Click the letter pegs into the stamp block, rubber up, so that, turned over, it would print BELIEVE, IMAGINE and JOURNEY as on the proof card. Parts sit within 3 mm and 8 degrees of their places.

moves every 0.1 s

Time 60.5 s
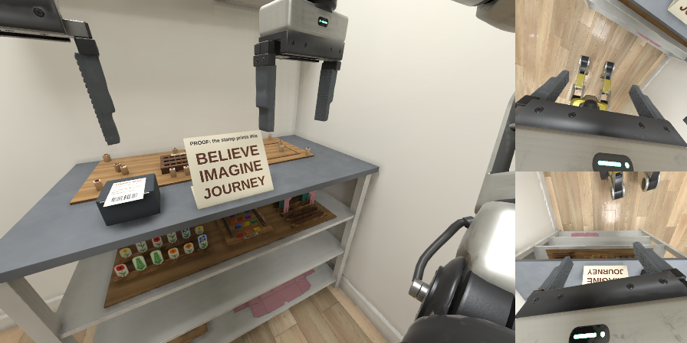C526 R514516320500600500422500438110e579488302 L452516285500600500578500562110e413494235

hold
R500498500 L500498500
R500491500e500491500 L500491500e500491500
R500483500e500482500 L500483500e500482500
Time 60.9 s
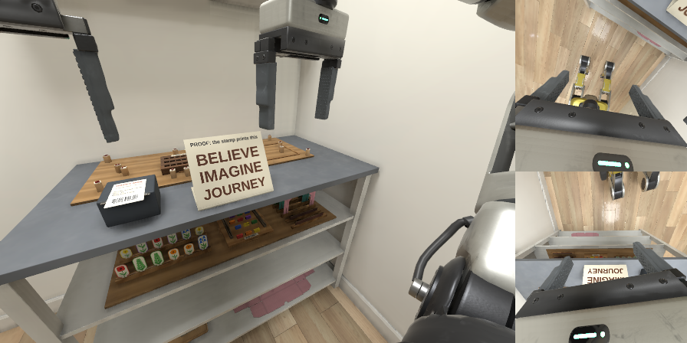C526 R514516320500600500422500438110e579489302 L452515285500600500578500562110e413495235

R500476500e499477500 L500476500e501477500
R500475500e499477499 L500474500e502477500
R500475500e499477499 L500475500e502478500
R500478500e500479500 L500479500e500479500
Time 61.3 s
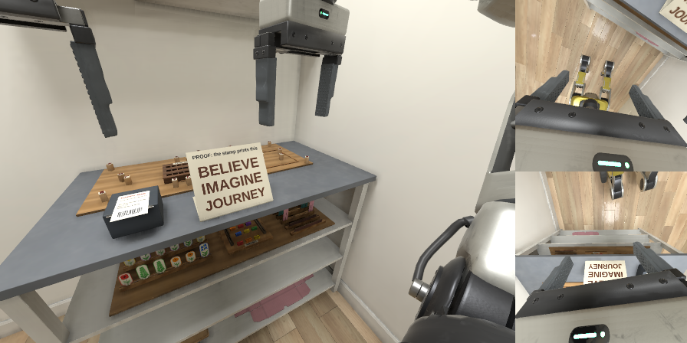C526 R514514320500600500422500438110e578489301 L452514285500600500578500562110e413494235

R500480500e500480500 L500480500e500480500
R500482500e501481501 L500482500e499481500
R500487500e502483502 L500487500e497483500
R500495500
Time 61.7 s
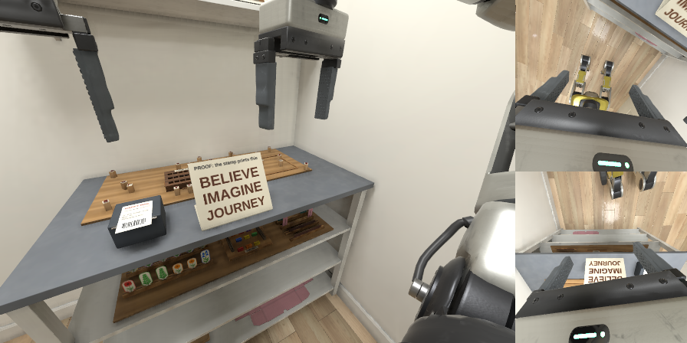C526 R514516320500600500422500438110e579489302 L452515285500600500578500562110e413494235

hold
hold
hold
hold
B501500501
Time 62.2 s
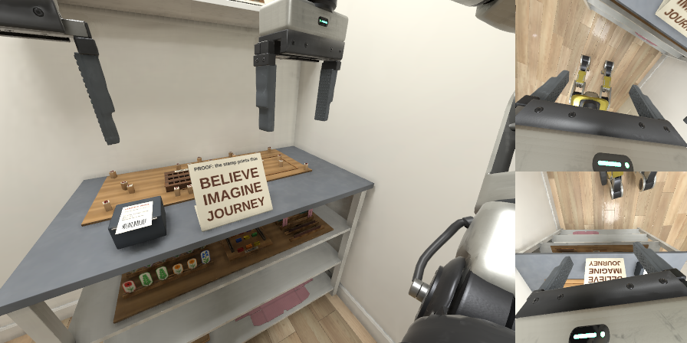C526 R514516320500600500422500438110e579488302 L452515285500600500578500562110e412494235

B505500507
B512500518
B520501530
B528501540
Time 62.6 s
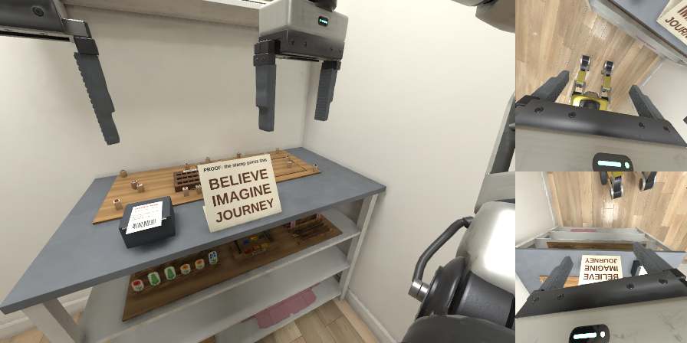C526 R514516320500600500422500438110e579488302 L452515285500600500578500562110e412494235

R498500501 B534501550
L499500500 B540502558
B545503566
B549503572
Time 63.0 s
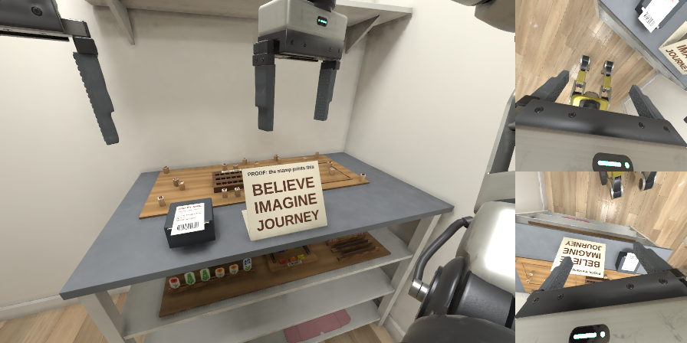C526 R514516320500600500422500438110e578488302 L452515285500600500578500562110e412494235

R499500500 B552503576
B554504579
L499500500 B554505580
B553504579
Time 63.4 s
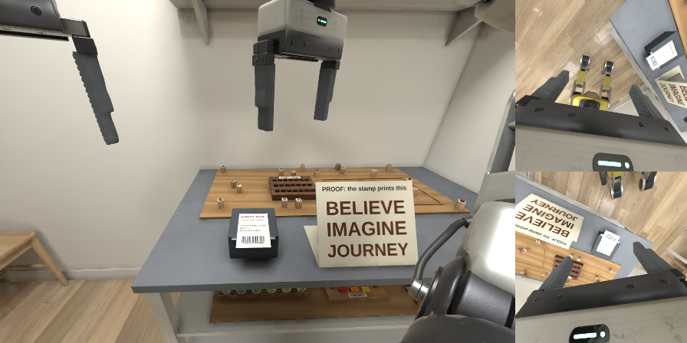C526 R514516320500600500422500438110e579488302 L452515285500600500578500562110e412494234

B552504577
B550503573
B546503568
B541502561
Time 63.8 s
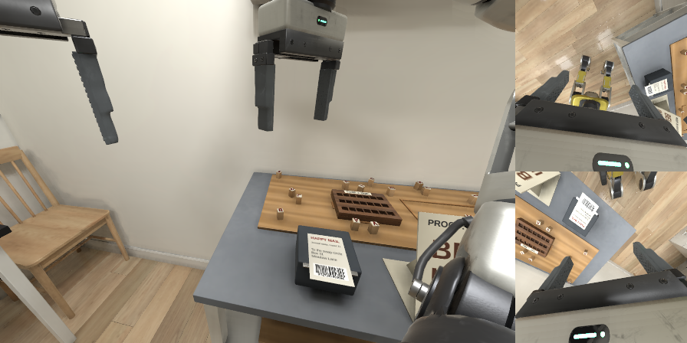C526 R514516320500600500422500438110e579488302 L452515285500600500578500562110e413494234

B536502553
B530501543
B522501533
B515500522
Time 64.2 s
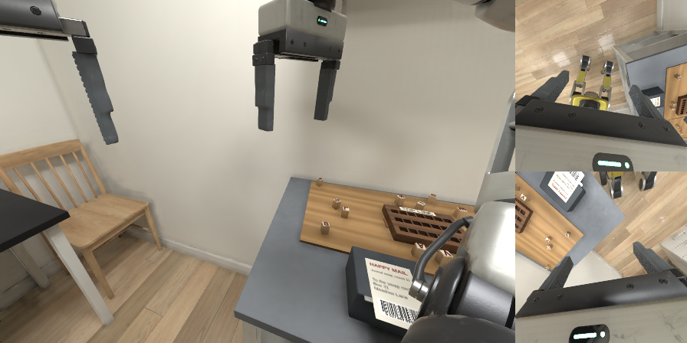C526 R514516320500600500422500438110e579488302 L452515285500600500578500562110e413494234

L502499499 B507500511
R502500499
hold
hold
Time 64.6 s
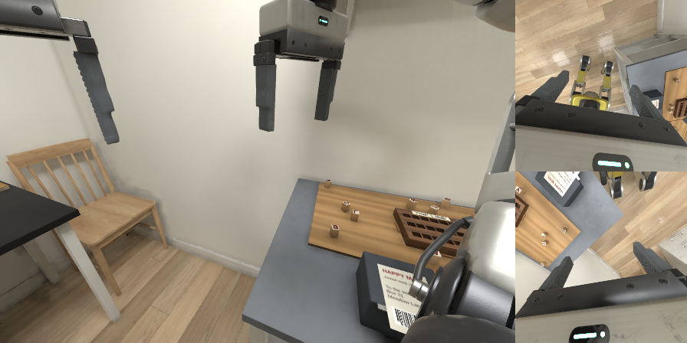C526 R514516320500600500422500438110e579488302 L452515285500600500578500562110e412494235

hold
R505506510499509499460
R512512520497518499460
R518518530495528499460
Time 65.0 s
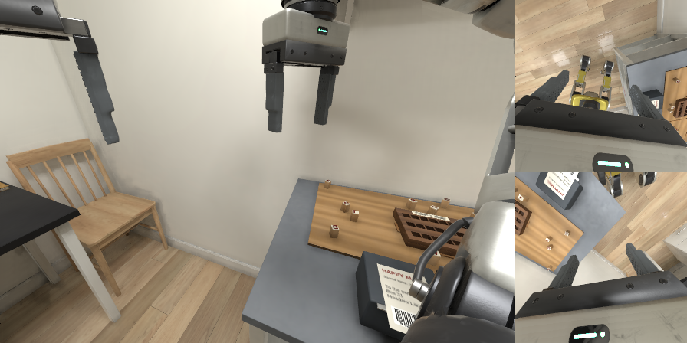C526 R517519324501600498414500448072e580490303 L452515285500600500578500562110e413494235

R521523537494534499460e508509504
R523525540494537500500e507507501
R524525540494538500500e507509503
R524525540494538501500
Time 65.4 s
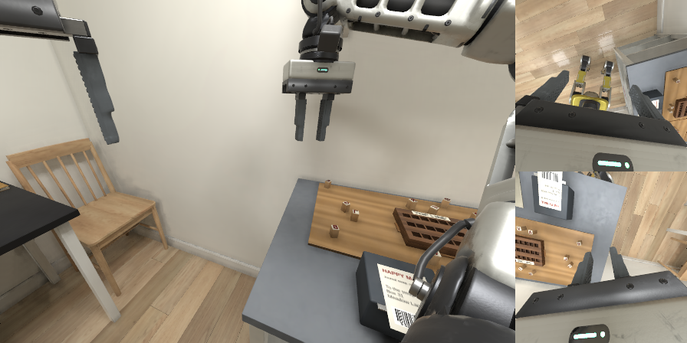C526 R526529340498599489400497499032e583494305 L452515285500600500578500562110e413494235

R524526541494538502500
R523526541495538503500
R523526540496538503500
R524527540496538504500
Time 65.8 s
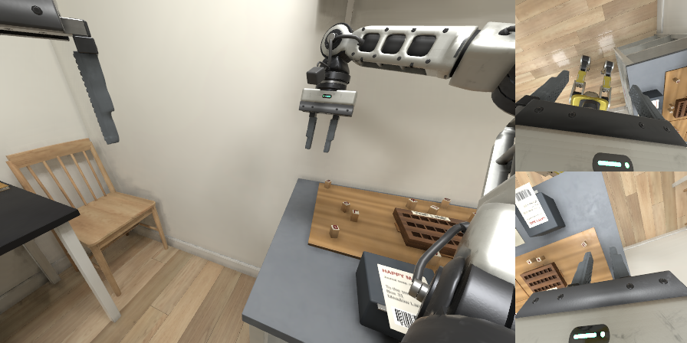C526 R536540357486598485416496554032e586500309 L452515285500600500578500562110e413494235

R524528541497537505500
R523528541498537506500
R523528541498537506500
R523528540499538506500
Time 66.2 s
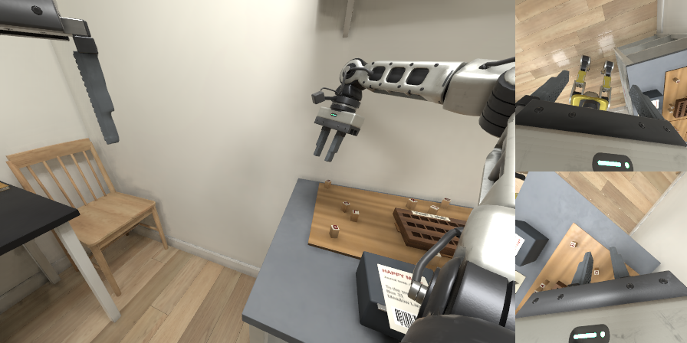C526 R547552375471595492457494590032e588508312 L452515285500600500578500562110e413494235

R523529541500538506500
R523529541501537506500
R523530541502537506500
R523530541504538506500
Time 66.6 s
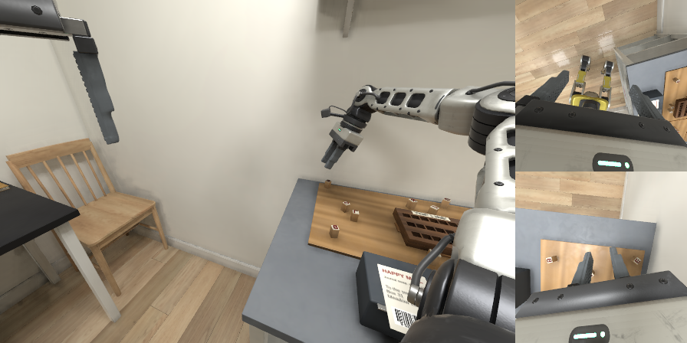C526 R557565392463592511512493599032e590515315 L452515285500600500578500562110e413494235

R523530541504538506500
R522530541505537505500
R521529541505536504500
R518524534505531503500
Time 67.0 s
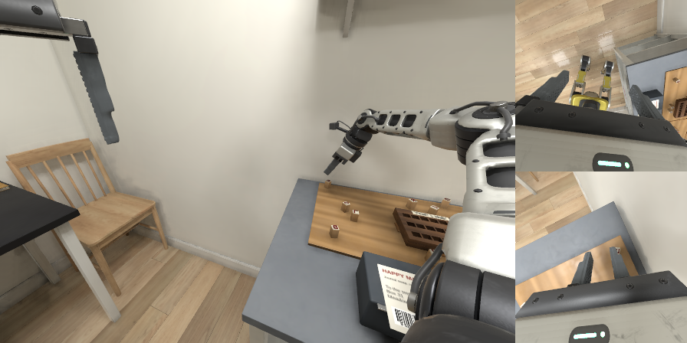C526 R567578409469588535563491577032e588521318 L452515285500600500578500562110e413494235

R513518526505523502500
R506511515503512501500
R501506506
R499502501501501500500
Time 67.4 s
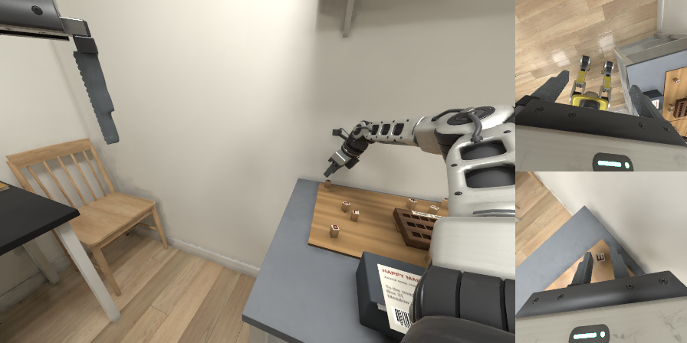C526 R571584416476586544578490562032e586522321 L452515285500600500578500562110e413494235

hold
hold
hold
R499508499
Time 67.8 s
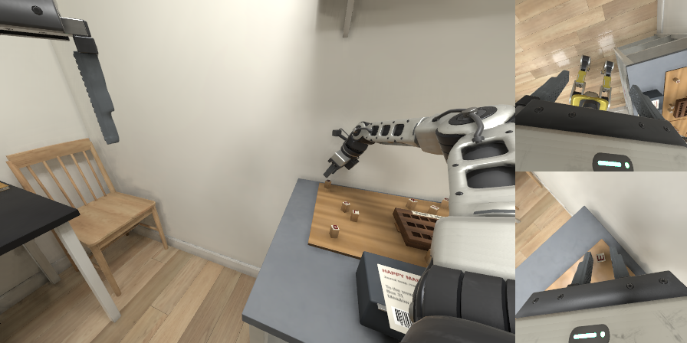C526 R571584416477586545579490561032e586522321 L452515285500600500578500562110e413494235

R499516498500501500500
R499520498
R500519499
R500513500
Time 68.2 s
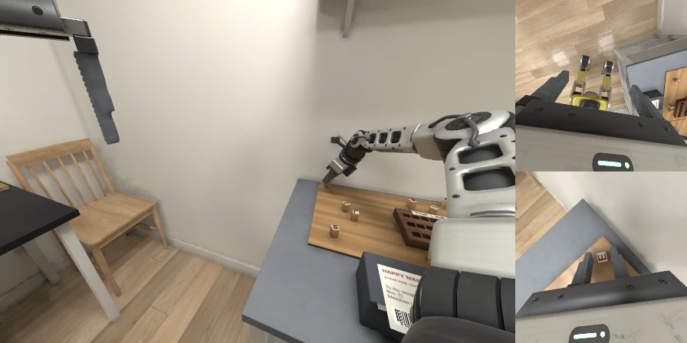C526 R570592415477586545579490560032e586524321 L452515285500600500578500562110e413494235

R500506500500500500477
hold
R500500500
hold
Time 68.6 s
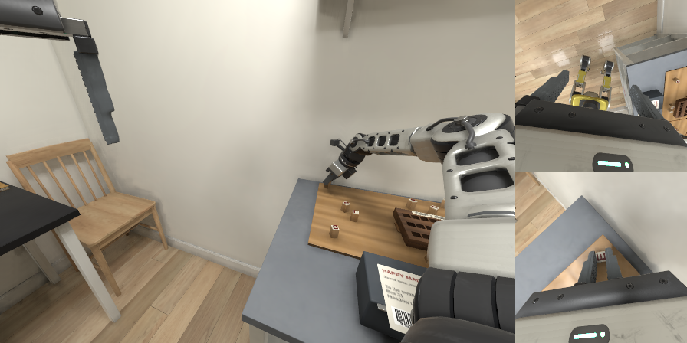C526 R570593415477586545579490560017e586525321 L452515285500600500578500562110e413494235

R500499501
R500490501
R501479499
R507471491500497500500
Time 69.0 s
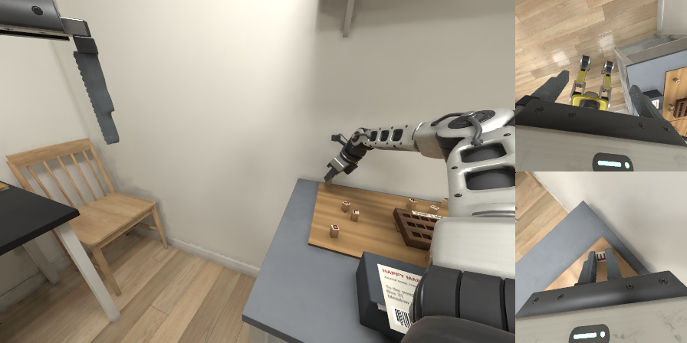C526 R571587415477586545579489561017e587523321 L452515285500600500578500562110e413494235

R513470483499495501500e515487483
R518476476499493501500e515483481
R523486470499491501500e515482478
R526494465498490501500e515485477
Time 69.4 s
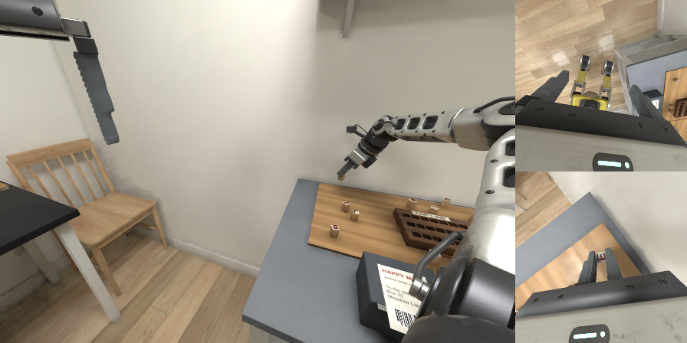C526 R579579404470586541572491569017e593517312 L452515285500600500578500562110e413494235

R531497461498488502500e516489475
R535498456497487502500
R538499452497486502500
R538501451497485501500
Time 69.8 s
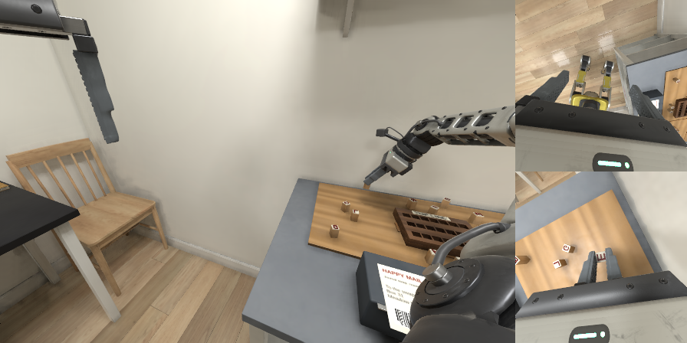C526 R594578385461586532557495582017e601513300 L452515285500600500578500562110e413494235

R538503451497485501500
R538504451497485501500
R534503458497487501500
R526501467498490500500
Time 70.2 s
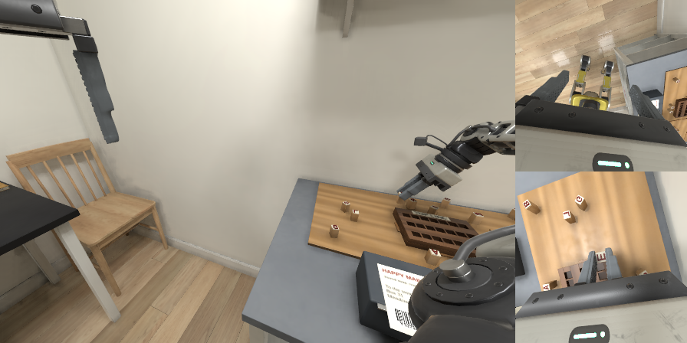C526 R609579366454586521540499592017e606514291 L452515285500600500578500562110e413494235

R516501480498494500500
R507503491499497500500
R502504498
hold
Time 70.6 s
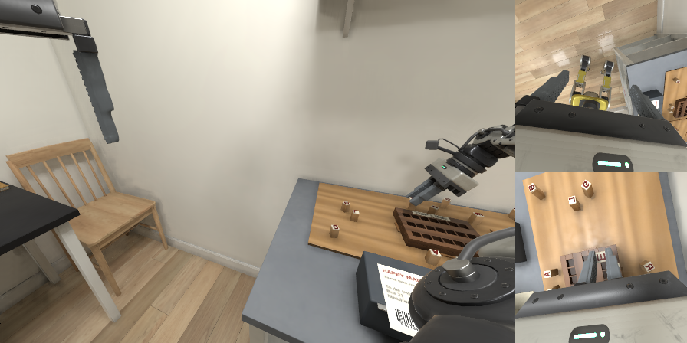C526 R612580363453586518536500593017e607515290 L452515285500600500578500562110e413494235

R500500501
hold
hold
R499504500
R499509499
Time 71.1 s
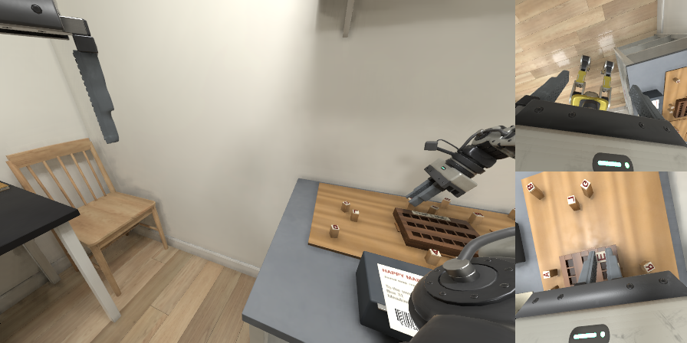C526 R611581363453586518536500593017e607515290 L452515285500600500578500562110e413494235

R499512499
R500512499
R500511500
R500510500
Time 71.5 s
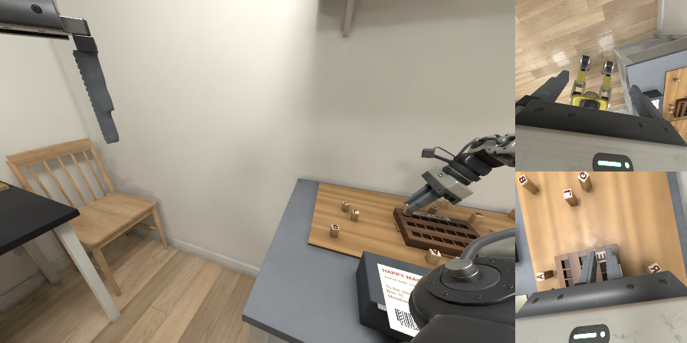C526 R611586362453586518536500593017e607517291 L452515285500600500578500562110e413494235

R500509500
R500509500
R499510500
R499509500
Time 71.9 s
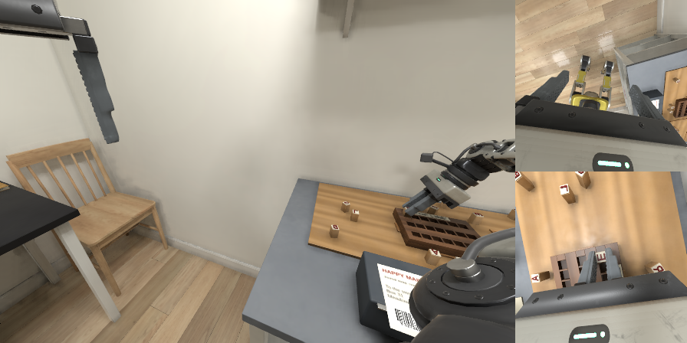C526 R612589363453586519537500593017e607518291 L452515285500600500578500562110e413494235

R499508501
hold
hold
R499502501
R499500501500500500515
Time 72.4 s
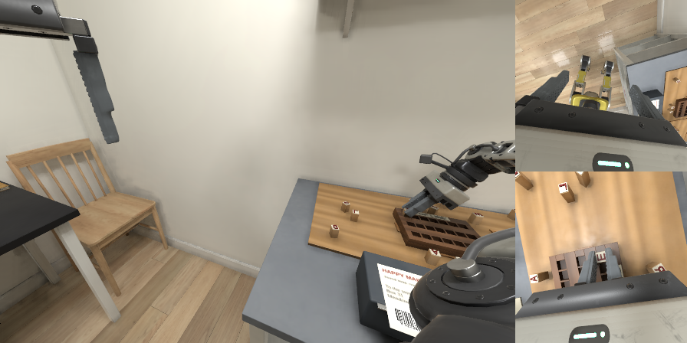C526 R611590363453586518536500593017e607518292 L452515285500600500578500562110e413494235

R499499501500500500511
R500499500
hold
R500498500
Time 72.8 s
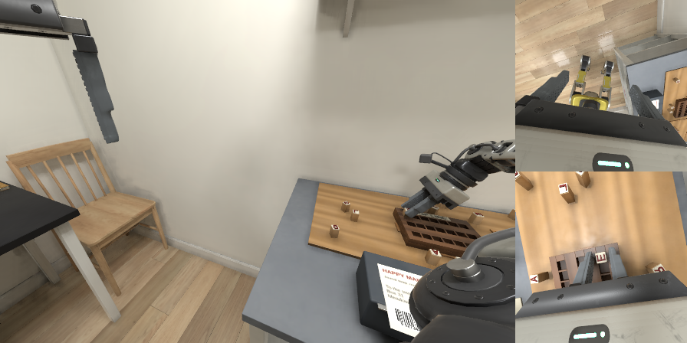C526 R611589363453586518536500593028e607518291 L452515285500600500578500562110e413494235

R500487500
R502476501500501500504
R512480507500508500500
R522491515500516500500
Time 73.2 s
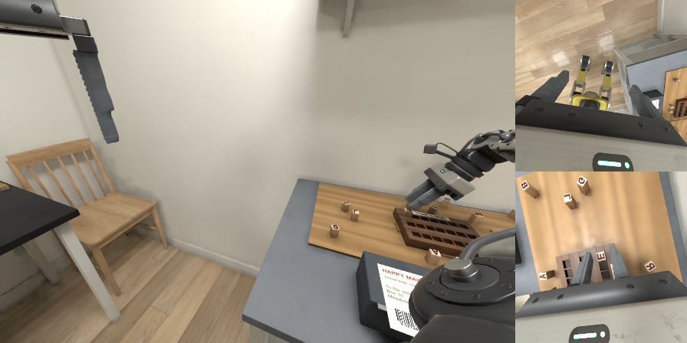C526 R613582364454587521541500591032e607516291 L452515285500600500578500562110e413494235

R533498524500525500500
R542498529500532500500
R541497526500535500500
R537497522500535500500
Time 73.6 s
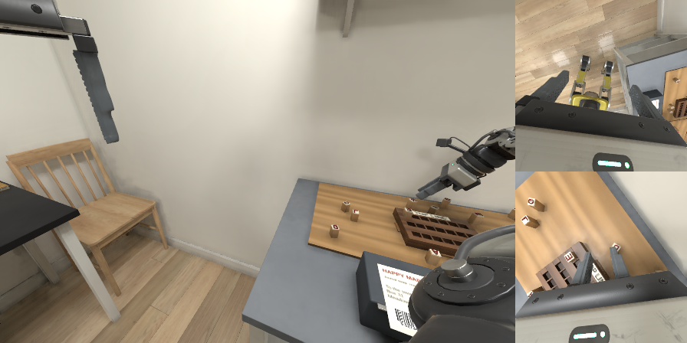C526 R629581374467586537575501566032e606520296 L452515285500600500578500562110e413494235

R534498517500535499500
R532499514500535499500
R530499512501535499500
R529499511501535500500
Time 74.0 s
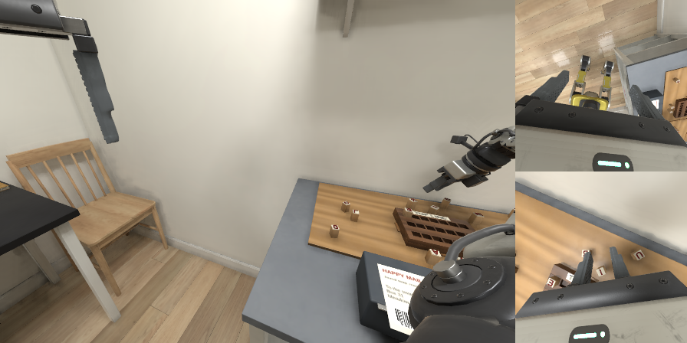C526 R643581381490587549598500520032e604519298 L452515285500600500578500562110e413494235

R527500509500535500500
R524502507500535500500
R522502504500535499500
R521502501500535499500
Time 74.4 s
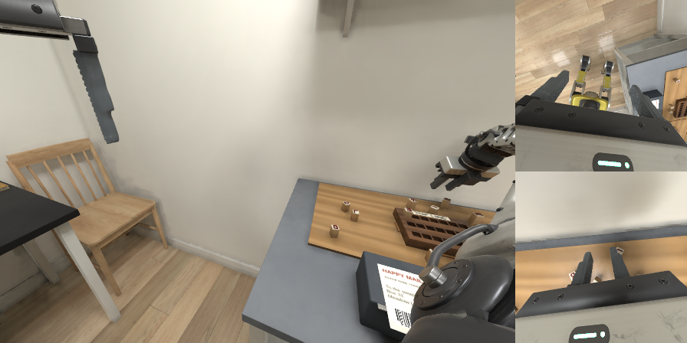C526 R653581384515587547595500469032e600517303 L452515285500600500578500562110e413494235

R519503499500535500500
R516504497500534500500
R512504496500529500500
R509503496501522500500
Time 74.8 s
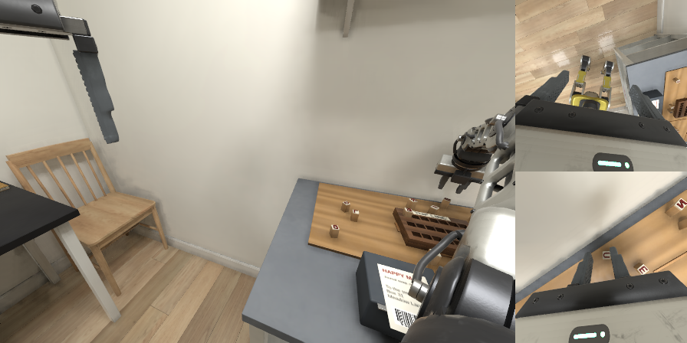C526 R660582383536587535570500428032e594517311 L452515285500600500578500562110e413494235

R505504498501512500500
R501505499500504500500
R500504500
hold
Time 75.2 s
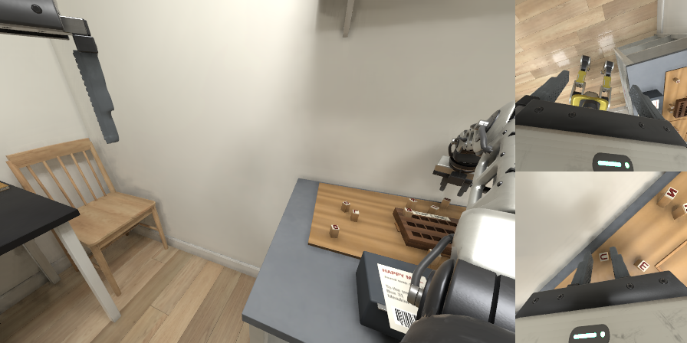C526 R661584382539586531562500421032e593519313 L452515285500600500578500562110e413494235

hold
hold
hold
R500508499500502500500
R499516498500503500500
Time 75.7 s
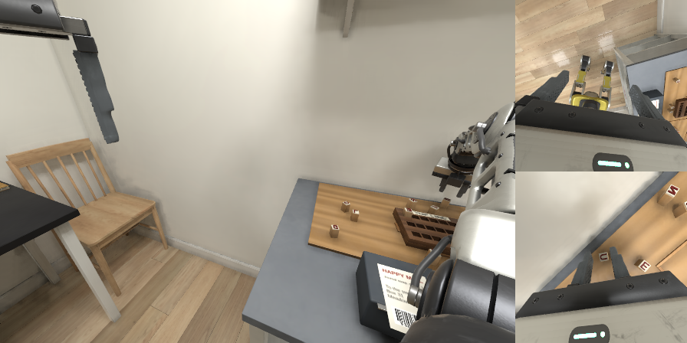C526 R661586382540587530560500420032e593519313 L452515285500600500578500562110e413494235

R499521499
R499518500500501500500
R500512500
R500506500500500500477
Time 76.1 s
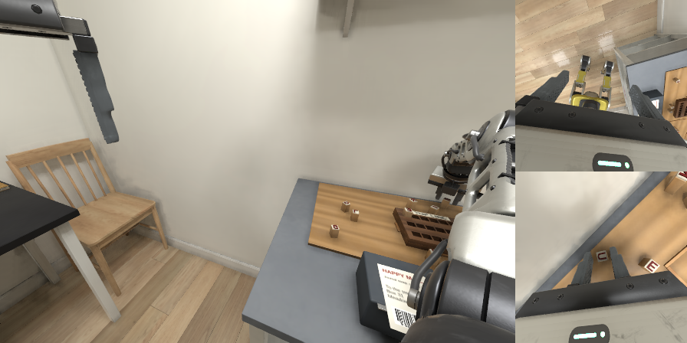C526 R661593382540587530559500419029e593522314 L452515285500600500578500562110e413494235

hold
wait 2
R500499500
R500490500
R500479500500499500500
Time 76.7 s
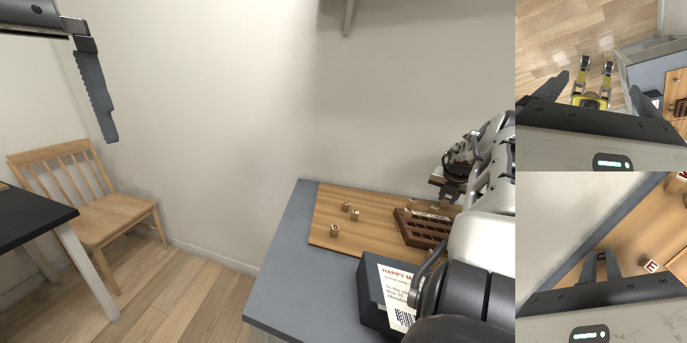C526 R661592382540587530559500420017e593522314 L452515285500600500578500562110e413494235

R499469499500492500500
R499466496500484500500
R500476493500475500500
R499489492500468501500
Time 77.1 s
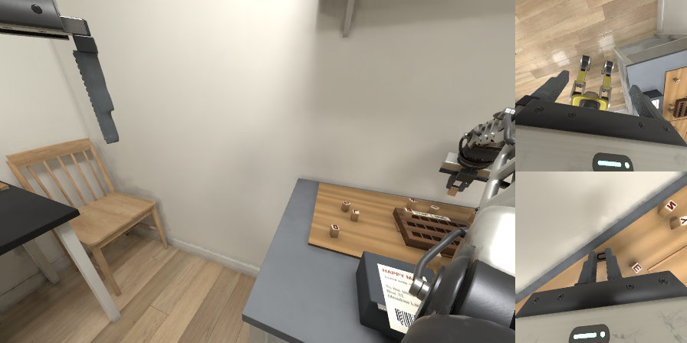C526 R661579380533586538576500435017e596514307 L452515285500600500578500562110e413494235

R495497489500465501500e519501475
R491498485500464500500
R485497479500464499500
R481498475500464500500
